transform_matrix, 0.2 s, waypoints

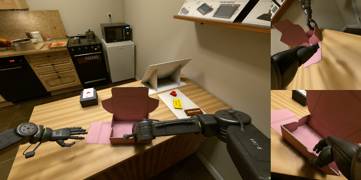R 437 -21 907, -15 13 -98, 99 6 -14, 26, tips 13 20 105, 18 58 105, 3 59 105, -11 59 102, -24 61 91. L 437 320 896, 7 -14 -99, -29 94 -15, 32, tips 44 -73 64, 21 -107 94, 4 -129 86, -15 -122 82, -32 -104 71. Base. Head -4 39. Camera 139 -4 1485, 77 -5 -63, -7 -100 0
right matrix: -0.037 0.989 -0.146 0.437 0.990 0.056 0.128 -0.021 0.135 -0.139 -0.981 0.907; gripper: 0.026; thumb: 0.013 0.020 0.105; index: 0.018 0.058 0.105; middle: 0.003 0.059 0.105; ring: -0.011 0.059 0.102; little: -0.024 0.061 0.091
left matrix: -0.955 -0.290 0.070 0.437 -0.297 0.945 -0.137 0.320 -0.026 -0.152 -0.988 0.896; gripper: 0.032; thumb: 0.044 -0.073 0.064; index: 0.021 -0.107 0.094; middle: 0.004 -0.129 0.086; ring: -0.015 -0.122 0.082; little: -0.032 -0.104 0.071
base: 0.000 0.000 0.000
head: -0.067 0.680

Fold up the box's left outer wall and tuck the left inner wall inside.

right matrix: -0.036 0.989 -0.145 0.437 0.990 0.055 0.128 -0.022 0.135 -0.139 -0.981 0.901; index: 0.018 0.059 0.105; little: -0.023 0.061 0.091
left matrix: -0.953 -0.293 0.071 0.437 -0.300 0.944 -0.136 0.320 -0.027 -0.151 -0.988 0.896; gripper: 0.034; thumb: 0.044 -0.073 0.062; index: 0.021 -0.112 0.091; middle: 0.004 -0.128 0.086; ring: -0.015 -0.122 0.081; little: -0.032 -0.105 0.069
